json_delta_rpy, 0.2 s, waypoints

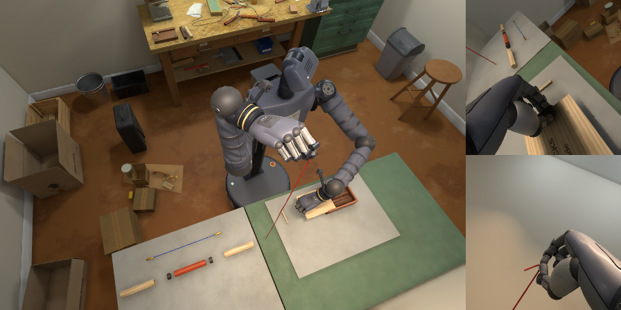R 498 -321 1704, 77 28 -57, 54 20 82, 0, tips 17 41 107, 19 51 108, 6 45 63, -10 43 56, -22 42 51. L 441 -65 920, 1 2 -100, 21 98 3, 8, tips 15 -35 124, 20 -58 125, 5 -58 125, -12 -56 122, -28 -55 109. Base. Camera 647 -580 2170, -44 23 -87, 47 88 0

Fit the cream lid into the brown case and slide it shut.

{"right": {"position": {"x": -0.9, "y": 0.0, "z": 0.0}, "rotation": {"roll": -0.1, "pitch": 0.5, "yaw": 0.2}, "thumb": {"thumb_x": 4.0, "thumb_y": 21.2, "thumb_z": -16.2}, "index": {"index_x": 3.8, "index_y": -17.7, "index_z": -14.3}, "middle": {"middle_x": 0.0, "middle_y": -0.2, "middle_z": 0.7}, "ring": {"ring_x": -0.1, "ring_y": 0.3, "ring_z": -0.2}, "little": {"little_x": 0.4, "little_y": 0.0, "little_z": 0.0}}, "left": {"position": {"x": 2.4, "y": 16.1, "z": -0.1}, "rotation": {"roll": 0.5, "pitch": -0.2, "yaw": 0.0}, "grip": 0.00, "thumb": {"thumb_x": 2.0, "thumb_y": -26.9, "thumb_z": -12.0}, "index": {"index_x": 0.0, "index_y": 15.5, "index_z": -6.6}, "middle": {"middle_x": 0.2, "middle_y": 6.2, "middle_z": -2.5}, "ring": {"ring_x": 0.8, "ring_y": 4.2, "ring_z": -2.1}, "little": {"little_x": 0.1, "little_y": 0.0, "little_z": 0.0}}}
